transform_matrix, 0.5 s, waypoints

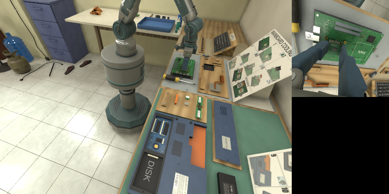R 472 -147 870, 5 14 -99, 18 97 15, 33. Base. Camera 321 -961 1360, -9 69 -72, 99 15 2
matrix: -0.982 0.182 0.054 0.472 0.188 0.972 0.143 -0.147 -0.027 0.151 -0.988 0.870; gripper: 0.033
base: 0.000 0.000 0.000

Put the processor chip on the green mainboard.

matrix: -0.982 0.182 0.053 0.472 0.188 0.972 0.142 -0.147 -0.025 0.149 -0.988 0.868; gripper: 0.030
